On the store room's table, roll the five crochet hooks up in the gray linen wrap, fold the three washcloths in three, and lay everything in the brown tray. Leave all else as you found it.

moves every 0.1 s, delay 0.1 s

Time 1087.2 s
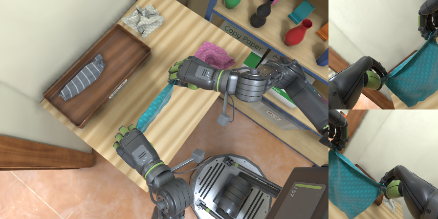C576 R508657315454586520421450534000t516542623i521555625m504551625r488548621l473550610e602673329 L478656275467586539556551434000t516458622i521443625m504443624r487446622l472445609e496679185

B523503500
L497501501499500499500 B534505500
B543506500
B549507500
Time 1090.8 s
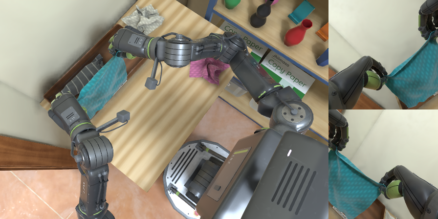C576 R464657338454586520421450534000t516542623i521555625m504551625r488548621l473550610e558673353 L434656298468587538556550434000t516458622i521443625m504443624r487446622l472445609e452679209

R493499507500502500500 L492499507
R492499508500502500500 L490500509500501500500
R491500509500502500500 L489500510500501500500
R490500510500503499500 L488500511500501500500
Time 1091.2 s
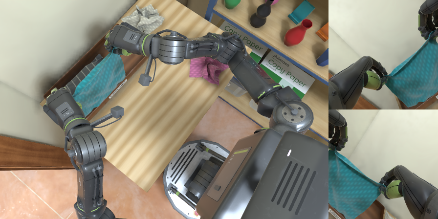C576 R460657341455587521422450537000t516542623i521555625m504551625r488548621l473550610e556673352 L430656302469587538555549433000t516458622i521443625m504443624r487446622l472445609e452678210

R488500511500503499500 L487500511500501500500
R487501512500502500500 L486500512500501500500
R486502512500502500500 L485500513500501500500
R486502512 L484501513500501500500
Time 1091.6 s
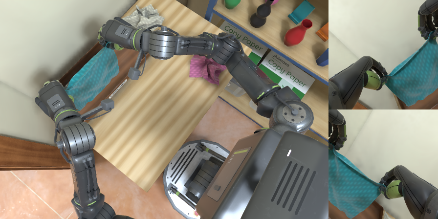C576 R454658347457587522422451540000t516542623i521555625m504551625r488548621l473550610e552671350 L423657308470587538554549432000t516458622i521443625m504443624r487446622l472445609e452676214

R485502511500501500500 L483502512
R485503512 L483503512500500500500
R485505511500500499500 L484505512
R486507510 L485507511499500500500
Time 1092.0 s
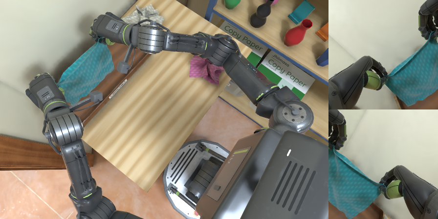C576 R448660352457588522422452541000t516542623i521555625m504551625r488548621l473550610e550671349 L416658313470588538554548431000t516458622i521443625m504443624r487446622l472445609e452675217

R488509509499500500500 L486508510
R489510509 L487509509500500500500
R491511507500500500500 L490511508
R493512505 L492512506500500500500
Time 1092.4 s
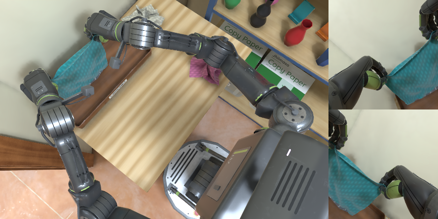C576 R442665357458588522422453541000t516542623i521555625m504551625r488548621l473550610e547671347 L410663318471588537554547431000t516458622i521443625m504443624r487446622l472445609e453674221

R496512503 L494513504
R497511502 L496512502
R498509501 L498511501
R499508500 L500508500
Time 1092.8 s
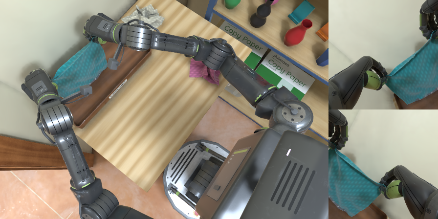C576 R440670358458588522422453541000t516542623i521555625m504551625r488548621l473550610e547674346 L407669320471588537555547431000t516458622i521443625m504443624r487446622l472445609e454676222

R501504500 L501504499
L501500499
hold
hold
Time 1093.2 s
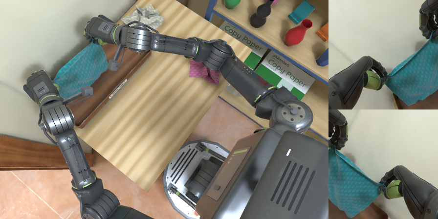C576 R440671358458588522422453541000t516542623i521555625m504551625r488548621l473550610e547675346 L407670320471588537555547431000t516458622i521443625m504443624r487446622l472445609e455677221

hold
hold
hold
hold
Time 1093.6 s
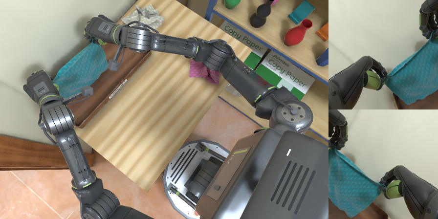C576 R440671358458588522422453541000t516542623i521555625m504551625r488548621l473550610e547675346 L407670320471588537555547431000t516458622i521443625m504443624r487446622l472445609e455677221

hold
hold
hold
hold
hold
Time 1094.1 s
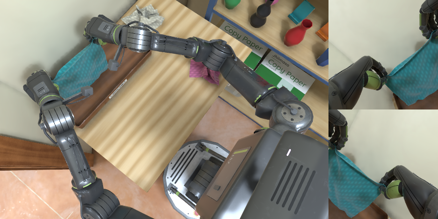C576 R440671358458588522422453541000t516542623i521555625m504551625r488548621l473550610e547675346 L407670320471588537555547431000t516458622i521443625m504443624r487446622l472445609e455677221

R501501499 L501501499
R502503498 L502504498
R503505498e504501502 L503506497
R504506497 L503506497
R505506496 L504506497
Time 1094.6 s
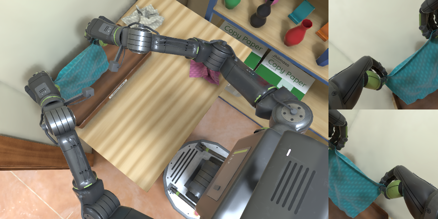C576 R440673358458588522422453541000t516542623i521555625m504551625r488548621l473550610e548675346 L408672320471588537555547431000t516458622i521443625m504443624r487446622l472445609e455678221

R506507496 L506506496
R507506495 L508505494
R508504494 L509505493
R510504493500500499500 L510503493499500499500
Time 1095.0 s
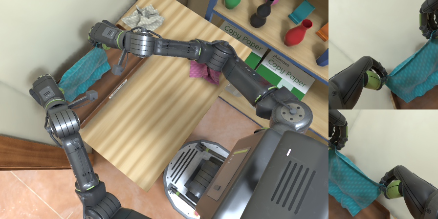C576 R442676356458588522422453541000t516542623i521555625m504551625r488548621l473550610e550677347 L410675318471588537555547431000t516458622i521443625m504443624r487446622l472445609e455681218

R511503493 L510503492
R511503492 L510503492
R510504492499500499500 L510504492
R510505492 L511505493499500499500
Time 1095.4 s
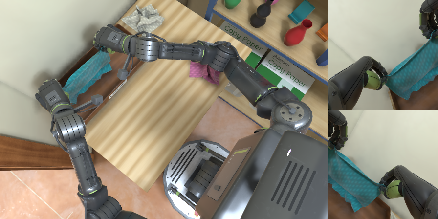C576 R446678353459588522422453541000t516542623i521555625m504551625r488548621l473550610e553680348 L414677315472589536555546430000t516458622i521443625m504443624r487446622l472445609e455684216

R510505492 L511505492e499503492
R510505493500500499500 L510505492
R510506493 L509506493499500499500
R509506493499500499500 L510507493
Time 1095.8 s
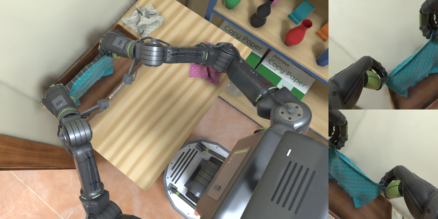C576 R450681350460589521421455542000t516542623i521555625m504551625r488548621l473550610e556682348 L418680312472589535555545430000t516458622i521443625m504443624r487446622l472445609e455686212

R509506493499500498500 L510506493499500499500
R509506493 L508506494499500499500
R508506494 L508505494
R508506495499500499500 L508505494498500500500
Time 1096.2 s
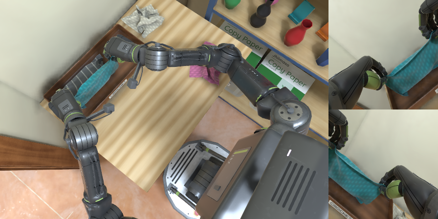C576 R454684348462590520420457542000t516542623i521555625m504551625r488548621l473550610e558684348 L421683309474590534556543429000t516458622i521443625m504443624r487446622l472445609e456689210

R507505495 L507505495
R506504495499500499500 L506505496499500499500
R506504495 L506505496
R505503496500500499500 L505503496
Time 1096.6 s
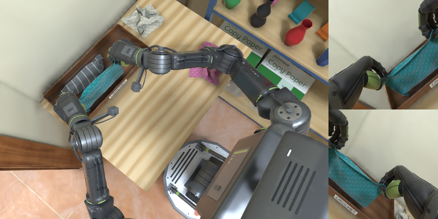C576 R457686346463591519420458542000t516542623i521555625m504551625r488548621l473550610e560686348 L424686307474591532556542429000t516458622i521443625m504443624r487446622l472445609e457690208

R504503497500500499500 L504502496
L503501498499500500500
L501500499
hold
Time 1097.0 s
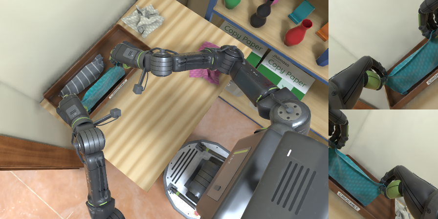C576 R458688344464591519419459543000t516542623i521555625m504551625r488548621l473550610e561687348 L426687306474591532557541428000t516458622i521443625m504443624r487446622l472445609e457691207

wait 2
L501499499
hold
R501498499 L501498499
R499494501 L499494501501500500500
R496489503500499501500 L497488502
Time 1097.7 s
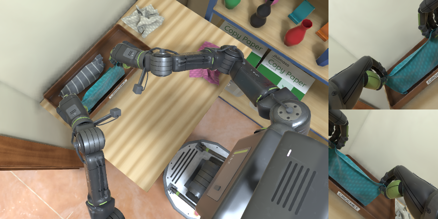C576 R458688345464591519419459543000t516542623i521555625m504551625r488548621l473550610e561687348 L426687306475591532557541428000t516458622i521443625m504443624r487446622l472445609e457691207

R494484504501498502500 L495484503501500501500
R494480505 L494480504502500502500
R494477505501498502500 L495476504
R495475504501498502500e495486504 L496474503502500502500
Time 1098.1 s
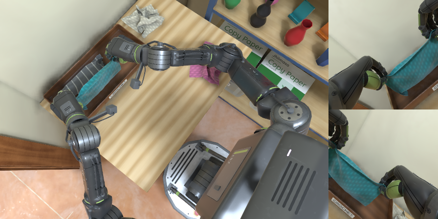C576 R455681347462590519419457541000t516542623i521555625m504551625r488548621l473550610e559684349 L423680308473590534556543429000t516458622i521443625m504443624r487446622l472445609e456688209

R497473502501498503500 L498472501502500502500
R500471501501498503500 L500472500502499502500
R501471499501498502500 L502472499502499502500
R501472499502499502500 L503473498503499502500
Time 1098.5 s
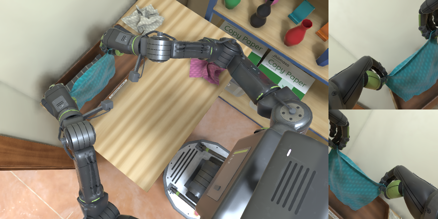C576 R454668348458589519420454537000t516542623i521555625m504551625r488548621l473550610e556677351 L422667309470588536555547431000t516457622i521443625m504443624r487446622l472445609e454682213

R501475499501499502500 L503474497502498501500
R502477499501499502500 L504477497502498501500
R502480499501499502500 L504481497
R502484499 L504485497501499501500
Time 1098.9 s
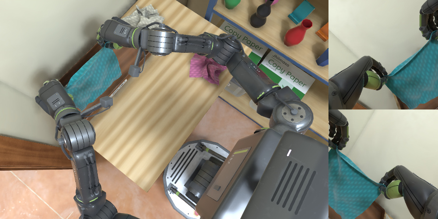C576 R454659348455587520420451535000t516542623i521555625m504551625r488548621l473550610e554672351 L423658308468587538556550434000t516457622i521443625m504443624r487446622l472445609e453678215

R502491499500499501500 L503491498
hold
hold
hold
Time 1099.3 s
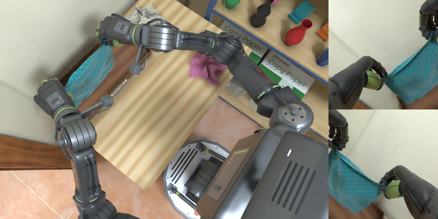C576 R454657348454587519420450534000t516542623i521555625m504551625r488548621l473550610e554672351 L424656308467587538556550434000t516457622i521443625m504443624r487446622l472445609e453677215

hold
hold
hold
hold
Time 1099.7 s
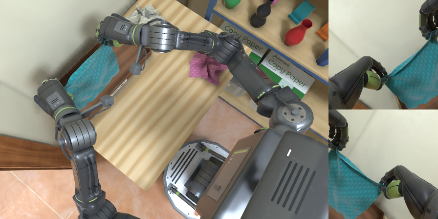C576 R454657348454587519420450534000t516542623i521555625m504551625r488548621l473550610e554672351 L424656308467587538556550434000t516457622i521443625m504443624r487446622l472445609e453677215

B496500500
B487500500
B474500500
B462500500
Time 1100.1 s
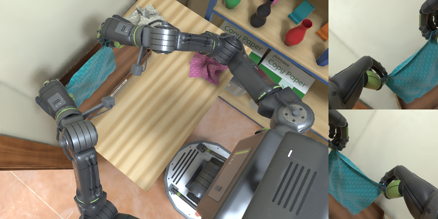C576 R456658346454587519420451534000t516542623i521555625m504551625r488548621l473550610e556672350 L425657307468587538557550434000t516457622i521443625m504443624r487446622l472445609e454677214

B451500500
B442500500
B437500500
B436500499
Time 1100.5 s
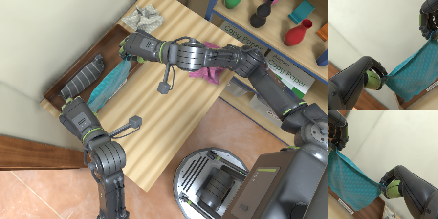C576 R475656333454587520421450534000t516542623i521555625m504551625r488548621l473550610e572672339 L444656293467587538556550434000t516457622i521443625m504443624r487446622l472445609e470677202

B437500499
B440500500
B446500500
B454500500
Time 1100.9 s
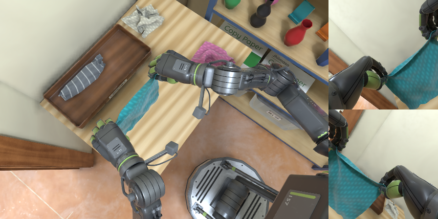C576 R496657317454587520421450534000t516542623i521555625m504551625r488548621l473550610e594672322 L466656277467587538556550434000t516457622i521443625m504443624r487446622l472445609e492677187

B466500500
B478500500
hold
hold
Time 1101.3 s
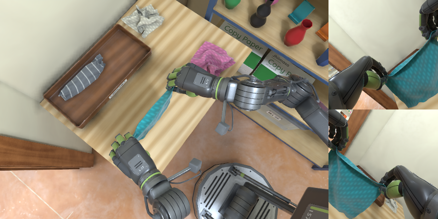C576 R507656309454586520421450534000t516542623i521555625m504551625r488548621l473550610e606672313 L477655269467586538556550434000t516457622i521443625m504443624r487446622l472445609e505677178

hold
B499500500
hold
hold
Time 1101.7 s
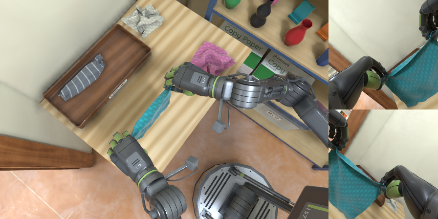C576 R506657310454587519420450535000t516542623i521555625m504551625r488548621l473550610e607672313 L475657270468587538556550434000t516457622i521443625m504443624r487446622l472445609e505677177

hold
hold
hold
hold
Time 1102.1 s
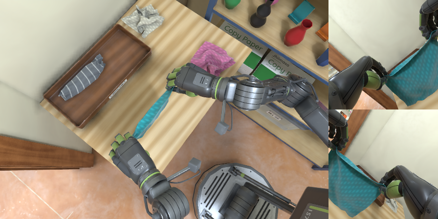C576 R507657309454587520421450534000t516542623i521555625m504551625r488548621l473550610e607672313 L476656270468587538556550434000t516457622i521443625m504443624r487446622l472445609e505677177

hold
R506499496 L506499496
R509500493 L509500493
R512501491 L512501491
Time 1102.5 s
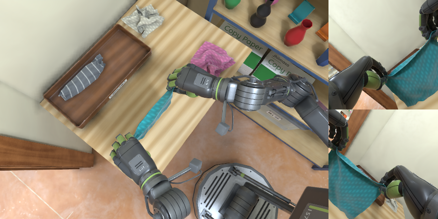C576 R508657308454587520421450534000t516542623i521555625m504551625r488548621l473550610e608672313 L478656268468587538556550434000t516457622i521443625m504443624r487446622l472445609e505678176

R514501490 L514501489
R516501488 L516501488
R517502487 L517502487
R518504486 L518503486
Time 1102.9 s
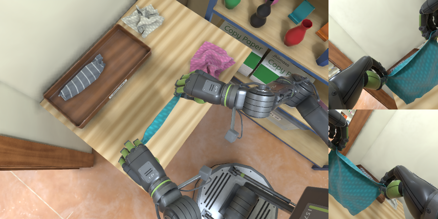C576 R515658304454586520421450534000t516542623i521555625m504551625r488548621l473550610e611674314 L484657264467586538556550434000t516457622i521443625m504443624r487446622l472445609e505680173

R519504485 L519504485
R520505484 L521505484
R521506484 L521505484
R521506484 L521506485
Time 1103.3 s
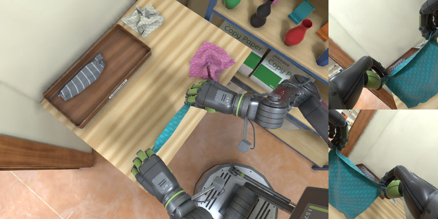C576 R522660298454586520421450534000t516542623i521555625m504551625r488548621l473550610e614676314 L492659258467586538556550434000t516457622i521443625m504443624r487446622l472445609e506683171

R520506485 L521506485
R520507486 L520507485
R519508486 L519507485
R518507486e507501501 L518507486
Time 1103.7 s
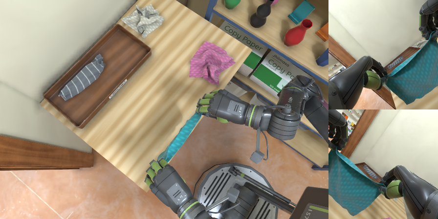C576 R531664291454586520421450534000t516542623i521555625m504551625r488548621l473550610e619680315 L501663251467586538556550434000t516457622i521443625m504443624r487446622l472445609e507687166

R517507487 L517507488
R515507488500500499500 L515507489
R513507490 L513507490
R511506491 L511506491
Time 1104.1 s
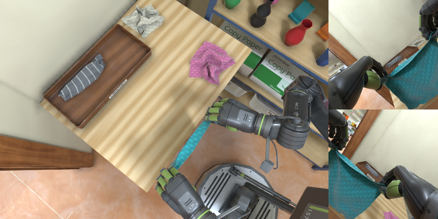C576 R537667287454587520421450535000t516542623i521555625m504551625r488548621l473550610e621681315 L507666247467586538556550434000t516457622i521443625m504443624r487446622l472445609e508689165

R509505493 L509505493
R506502496 L506502496
hold
hold
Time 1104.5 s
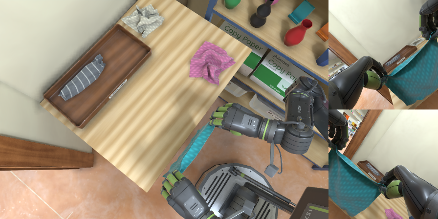C576 R540669285454587520420450535000t516542623i521555625m504551625r488548621l473550610e623682315 L510668245468587538556550434000t516457622i521443625m504443624r487446622l472445609e509691163

hold
hold
hold
L501499499
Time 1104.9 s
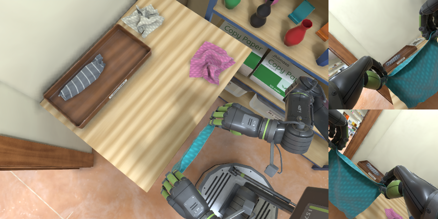C576 R540669285455587520420450535000t516542623i521555625m504551625r488548621l473550610e623682315 L510668245468587538556550434000t516457622i521443625m504443624r487446622l472445609e509691163

hold
hold
hold
hold
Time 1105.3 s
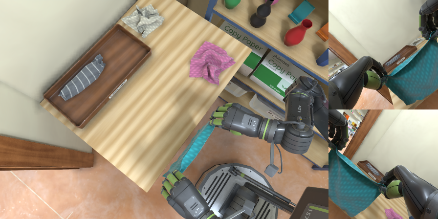C576 R540669285454587520420450535000t516542623i521555625m504551625r488548621l473550610e623682315 L510668245468587538556550434000t516457622i521443625m504443624r487446622l472445609e509691163

hold
hold
hold
hold
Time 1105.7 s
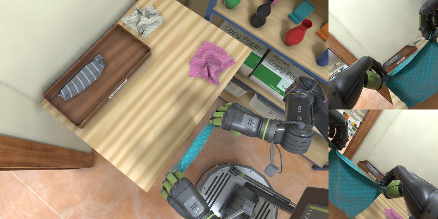C576 R540669285454587520420450535000t516542623i521555625m504551625r488548621l473550610e623682315 L510668245468587538556550434000t516457622i521443625m504443624r487446622l472445609e509691163

hold
hold
hold
hold
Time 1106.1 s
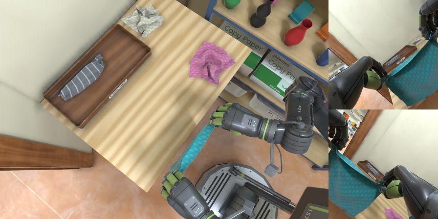C576 R540669285454587520420450535000t516542623i521555625m504551625r488548621l473550610e623682315 L510668245468587538556550434000t516457622i521443625m504443624r487446622l472445609e509691163

hold
hold
hold
hold
